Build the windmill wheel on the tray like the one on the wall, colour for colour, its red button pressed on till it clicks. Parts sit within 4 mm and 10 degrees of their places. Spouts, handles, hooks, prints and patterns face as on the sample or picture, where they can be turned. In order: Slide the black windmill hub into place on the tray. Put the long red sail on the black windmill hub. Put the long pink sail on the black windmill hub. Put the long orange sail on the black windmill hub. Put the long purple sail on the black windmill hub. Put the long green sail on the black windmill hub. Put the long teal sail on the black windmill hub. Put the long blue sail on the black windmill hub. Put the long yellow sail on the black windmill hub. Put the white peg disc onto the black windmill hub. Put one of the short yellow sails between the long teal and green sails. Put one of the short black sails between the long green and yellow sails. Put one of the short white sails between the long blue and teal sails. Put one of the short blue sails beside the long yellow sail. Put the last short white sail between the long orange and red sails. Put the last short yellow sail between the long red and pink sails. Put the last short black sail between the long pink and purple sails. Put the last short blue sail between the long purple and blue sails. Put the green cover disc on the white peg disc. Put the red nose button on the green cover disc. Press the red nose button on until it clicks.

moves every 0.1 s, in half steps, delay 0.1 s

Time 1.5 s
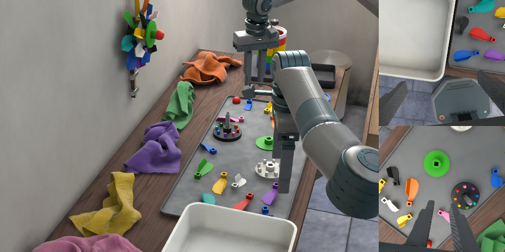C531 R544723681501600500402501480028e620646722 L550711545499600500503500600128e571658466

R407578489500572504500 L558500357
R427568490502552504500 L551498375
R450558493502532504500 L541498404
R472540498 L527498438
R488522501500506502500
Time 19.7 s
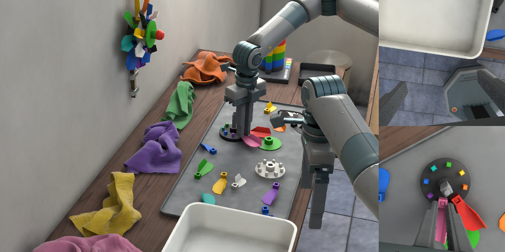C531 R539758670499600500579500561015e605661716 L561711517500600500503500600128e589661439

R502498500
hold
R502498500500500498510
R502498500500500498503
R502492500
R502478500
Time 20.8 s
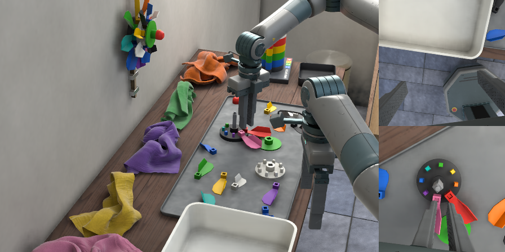C531 R543751673499600500581501559018e609659718 L561711517500600500503500600128e589661439

R600490607500544500500e620518568
R604504609500546498500e624532563
R597516599500544498500e617546554
R583530584500536498500
R557538559502524500500
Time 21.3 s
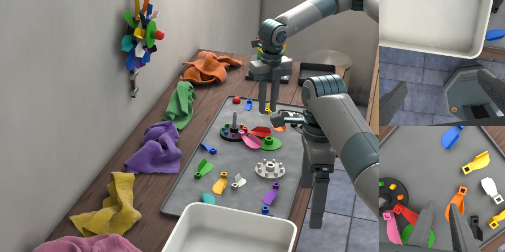C531 R562751694500600499595501532027e633663732 L561710517500600500503500600128e589661439

R536536534502514500500
R517524515
hold
hold
hold
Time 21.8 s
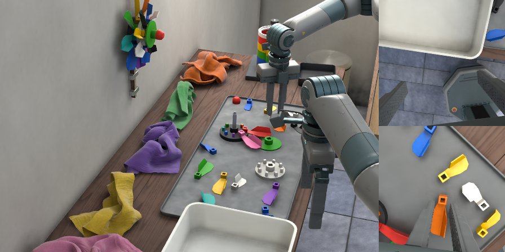C531 R567756700500600500597500524027e643669735 L561711517500600500503500600128e589661439

hold
R502510498
R500522498
R500528498
R502522500
R502514498
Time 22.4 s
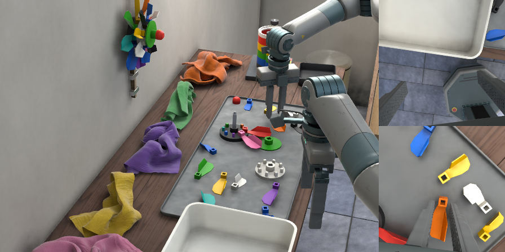C531 R567760700500600500597500524027e642669735 L561711517500600500503500600128e589661439

R502506498500500500473
hold
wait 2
R502496498500498500500
R500478496500490500500
R494458494500476500500
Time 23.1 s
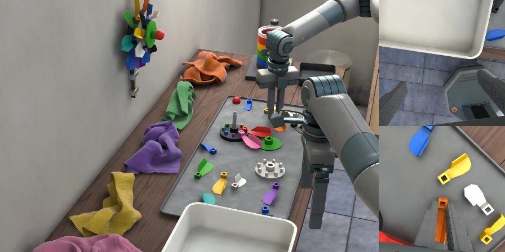C531 R567761700500600500597500524015e641670735 L561710517500600500503500600128e589661439

R481448487500444500500
R469450480500412500500
R459462474500388500500e451476483
R452472469500378500500e443478479
R450482469500376500500e439476475
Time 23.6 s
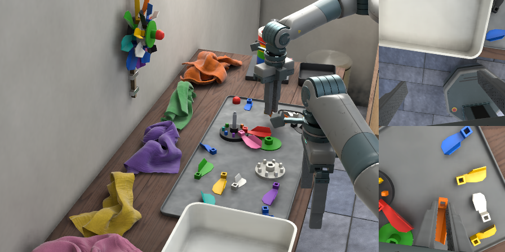C531 R563753698500600500578500562015e638667734 L561710517500600500503500600128e589661439

R448488467500374500500
R446492467500372502500
R446496467500372502500
R446500465500372502500e438490469
R448504467500378500500
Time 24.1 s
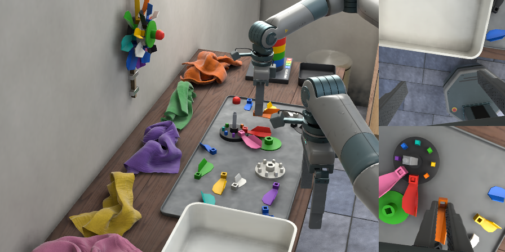C531 R552751691500600500501500600015e626664729 L561711517500600500503500600128e589661439

R450508469500402500500
R456514472500434500500
R471512480500464502500
hold
R496500496500494502500
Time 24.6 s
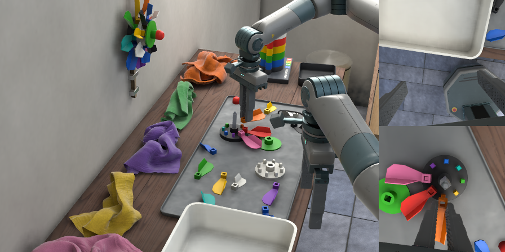C531 R542754685500600500442500582015e615663723 L561711517500600500503500600128e589661439

hold
hold
hold
R500500500500498500500
R500502500500496500500
R502506500
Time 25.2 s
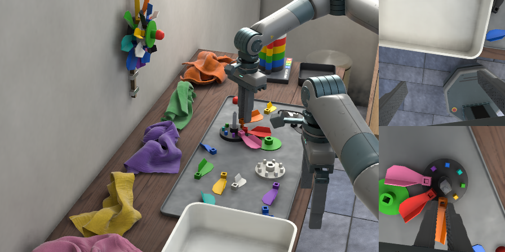C531 R541754685500600500440500580015e615664723 L561711517500600500503500600128e589661439

R502508500
R502514500
R502516500
R502516500
R502512498
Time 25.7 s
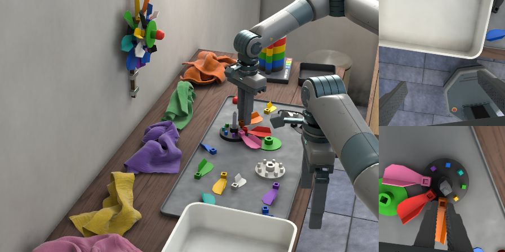C531 R541756685500600500439500579015e614665723 L561711517500600500503500600128e589661439

hold
R502502498
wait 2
R502498500
hold
R502498500500500500510
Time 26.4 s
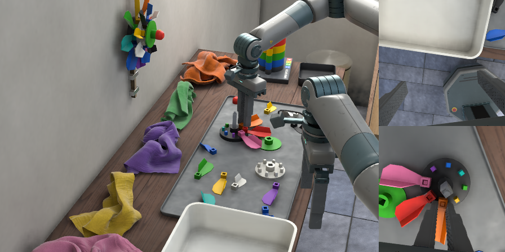C531 R541758685500600500439500579015e614666723 L561711517500600500503500600128e589661439

R502498500500500500503
R502490498
R502474498
R503460488
R508452468
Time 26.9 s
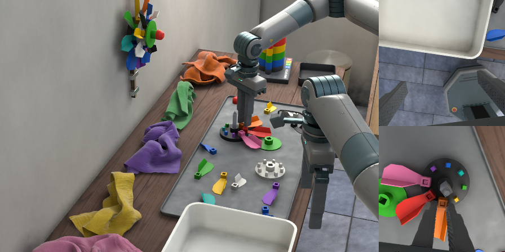C531 R541756685500600500439500579018e614665723 L561711517500600500503500600128e589661439

R514454433500494500500
R520466395500484500500e462474472
R527478366500476498509
R530486350500468498500
R532492346500466500500
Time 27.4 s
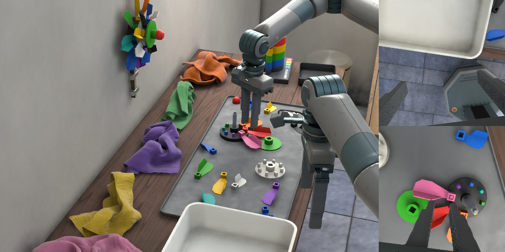C531 R544749668500600500432500573027e611661720 L561710517500600500503500600128e589661439

R532494344500464500500e422484432
R532496344500464500500e420486426
R532500342500464500500e415484414
R532504342498464500500e415488406
R532506344498464498500
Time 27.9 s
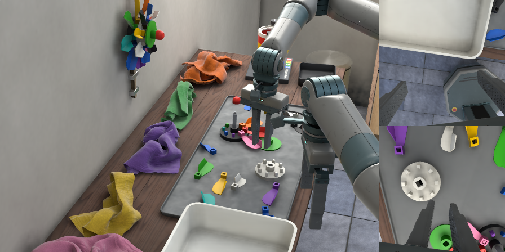C531 R550749636500600501416499554027e595657707 L561711517500600500503500600128e589661439

R532512350498466498500
R531520360498470500500
R526528384498478500500
R518534417
R511530449
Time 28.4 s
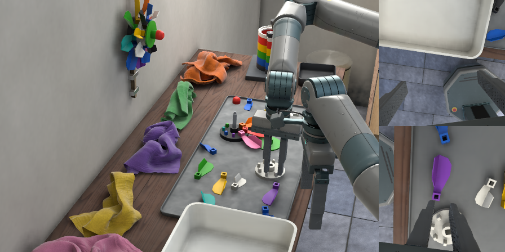C531 R556753608500600501406500535027e580657686 L561711517500600500503500600128e589661439

hold
R504508492
hold
hold
hold
hold
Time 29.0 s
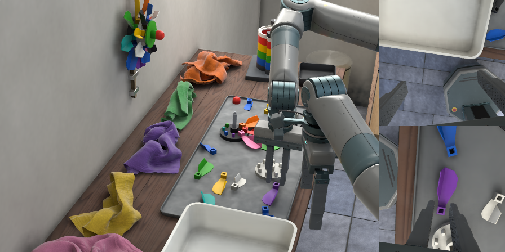C531 R557756603500600500406500534027e576660681 L561711517500600500503500600128e589661439

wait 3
R502500502
hold
hold
R502512504500504500500
R502524504500506500500e496512494
R502528504500506500500
R502524504
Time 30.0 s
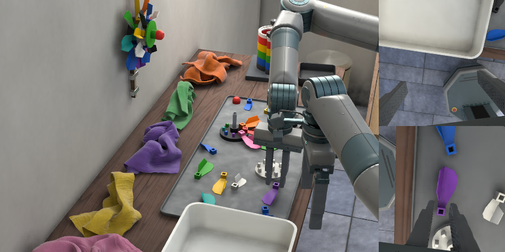C531 R557759604500600500407500536027e576661681 L561711517500600500503500600128e589661439

R502514502
R502508502500502500473
hold
hold
hold
R502496502
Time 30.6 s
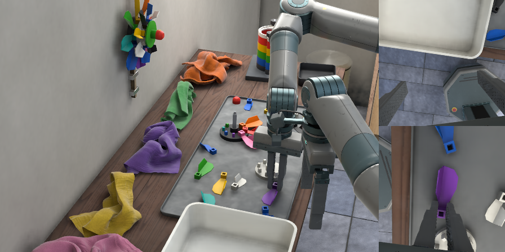C531 R557761604500600500407500537015e576663681 L561711517500600500503500600128e589661439

R500480504
R497458514500498500500
R482440545500494502500
R468434580500490500500
R454446611500484500500
R447460627500482500500e559490583
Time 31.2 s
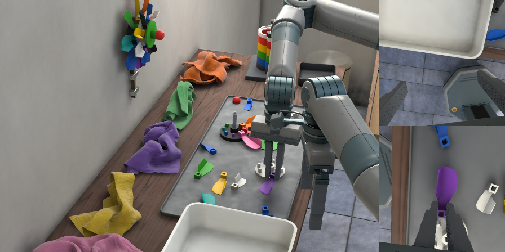C531 R554754610500600500406500535015e579659686 L561711517500600500503500600128e589661439

R441478637500480500500e556498575
R441488641502480500500e556504571
R440496643502480500500e551514563
R441502641502480500500e545518554
R445510633502482502500e536520542
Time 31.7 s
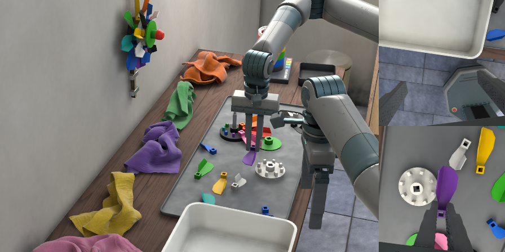C531 R542749637500600500402501522015e591658703 L561711517500600500503500600128e589661439

R450514621502486502500e528522533
R463522594502490502500e517522521
R473524566e509520512
R486520535e500512502
hold
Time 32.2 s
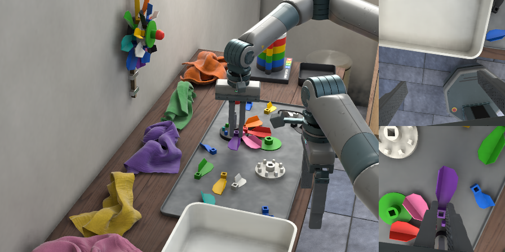C531 R532752660500600500401500513015e598662710 L561710517500600500503500600128e589661439

hold
R502498500
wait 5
R502496498
hold
hold
R503498516
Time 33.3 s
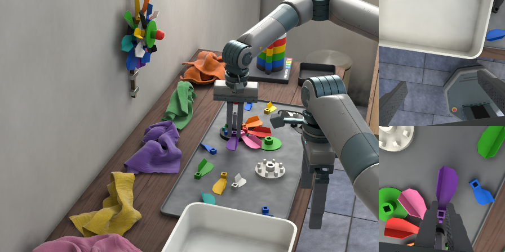C531 R531754661500600501401500512015e598663710 L561711517500600500503500600128e589661439

R502498532
R502500540
R502500534
R503502520
hold
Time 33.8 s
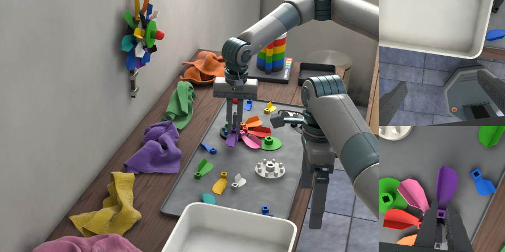C531 R532754667500600500401500512015e600664712 L561710517500600500503500600128e589661439

R502504502
R502508500
R502514500
R502518500
R502516500
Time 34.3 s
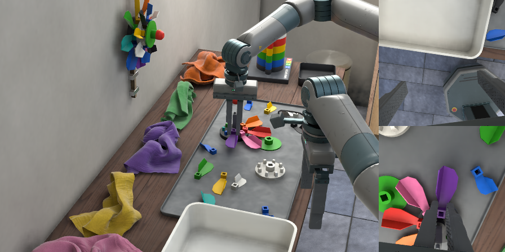C531 R532756668500600501401500512015e600665712 L561711517500600500503500600128e589661439

R502514500
hold
hold
hold
hold
R502498500498500500510
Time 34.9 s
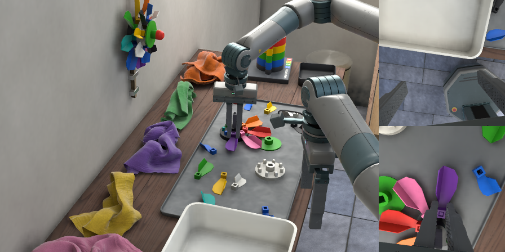C531 R532758668500600501401500512015e600666712 L561711517500600500503500600128e589661439

R502498500498500500503
R502490500
R502474498500500500500
R495458490
R487450473
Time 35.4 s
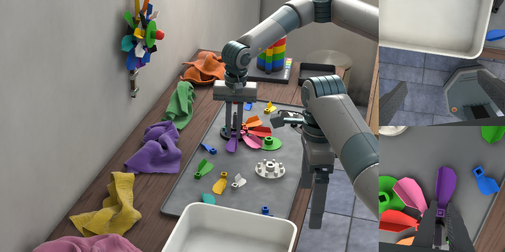C531 R531756668500600500401500512018e600665713 L561711517500600500503500600128e589661439

R471454445500506500500
R451466412500514500500e432478430
R436478387500522500509
R427486372502526500500
R427494366502528500500
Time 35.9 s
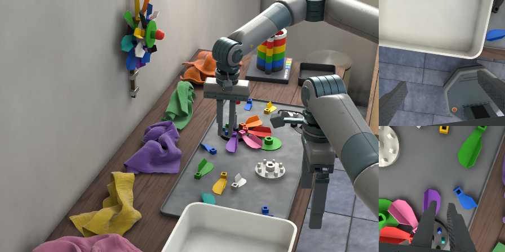C531 R523749653500600500402500520027e592661704 L561711517500600500503500600128e589661439

R427500364500528502500
R429510370500526502500
R434522381500524502500
R447530405500518502500
R464538434498512502500
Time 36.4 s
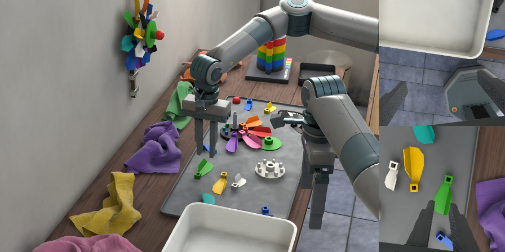C531 R507752625501600501408501539027e573664675 L561711517500600500503500600128e589661439

R480532461
hold
R498508496
hold
hold
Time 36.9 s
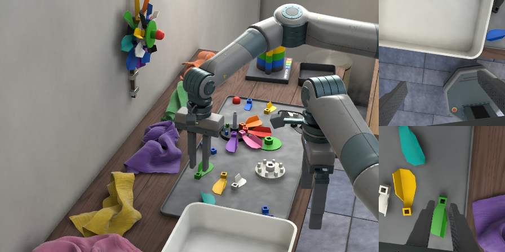C531 R504756621500600500409500542027e570667670 L561711517500600500503500600128e589661439

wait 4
R502498502
hold
hold
R502512502
R502524502e495514490
R502530502e495512488
R502524502e495514490
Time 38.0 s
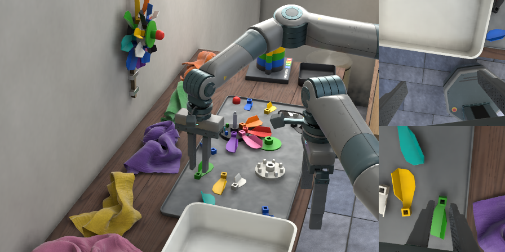C531 R504758621500600500409500542027e570668670 L561711517500600500503500600128e589661439

R502514502
R502506502500500500473
hold
hold
hold
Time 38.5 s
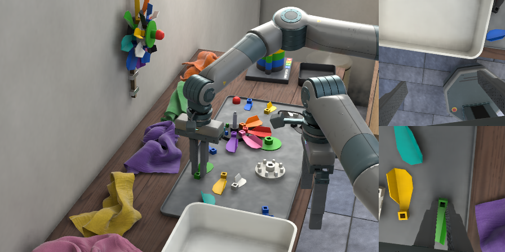C531 R504762621500600500409500542015e570670670 L561711517500600500503500600128e589661439

R502496502
R505476510
R507456528500494500500
R512444569500476500500
R518448611500454500500
R522460645500436500500
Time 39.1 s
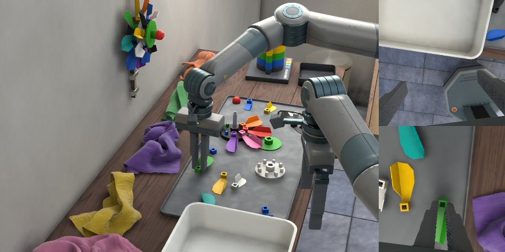C531 R505757625500600500407500538015e572667673 L561711517500600500503500600128e589661439

R527474661500426500500
R529486669500420500500e557504597
R531492669500418500500e559508591
R535496668502416500500e565506587
R545498664502418500500
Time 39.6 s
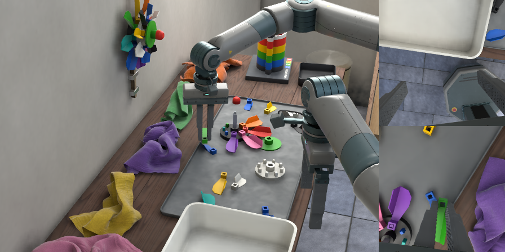C531 R509751656500600499401500489015e584665695 L561710517500600500503500600128e589661439

R562498647502424500500
R579500620500434498500
R579508582500454498500
R567516548500474498500
R541514522502488500500
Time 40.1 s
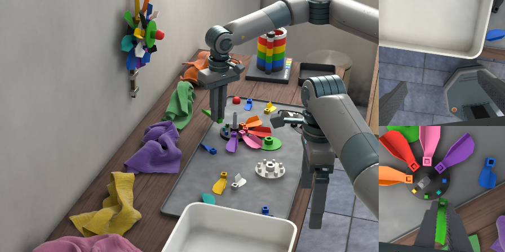C531 R523752685500600499419499441015e603667715 L561710517500600500503500600128e589661439

R522508507
hold
hold
hold
hold
hold
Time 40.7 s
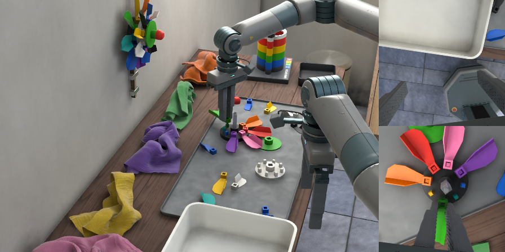C531 R526754687500600500421500438015e605668716 L561711517500600500503500600128e589661439

R500498498
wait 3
R502500498500498500500
R502504498500496500500
R502510498
R502514498
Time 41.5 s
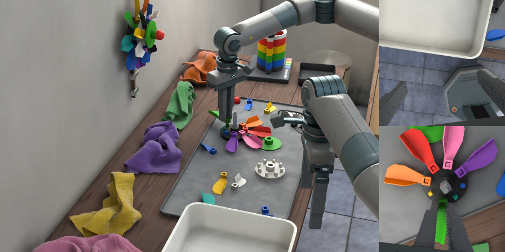C531 R526755687500600500422500437015e604668716 L561711517500600500503500600128e589661439

R502518498
R502518498
R502514498
hold
hold
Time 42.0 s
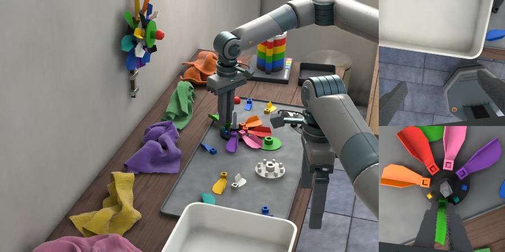C531 R526758687500600500422500437015e604670716 L561711517500600500503500600128e589661439

hold
hold
R502498500500500500510
R502498500500500500503
R502488500
R502474500
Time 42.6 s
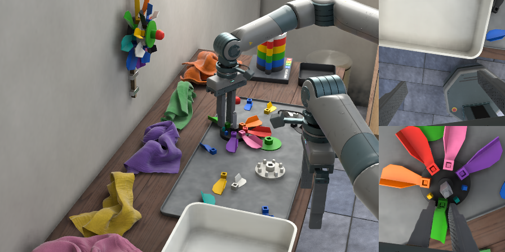C531 R526759687500600500422500437018e604670716 L561711517500600500503500600128e589661439

R493456490
R477444475e473474475
R455448442500506500500e447476453
R439464403500512500500e424478428
R439482365500520500509
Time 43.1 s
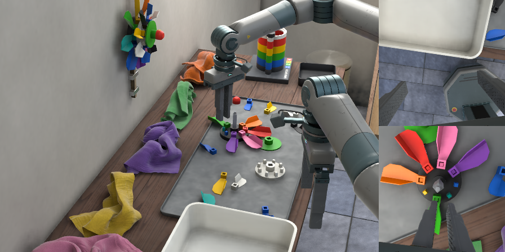C531 R523751684500600500422500437018e601666713 L561710517500600500503500600128e589661439

R451492340500524500500
R469496327500528500500
R482496323500530502500
R488498322500530502500e431496402
R492498320500530502500e432490391
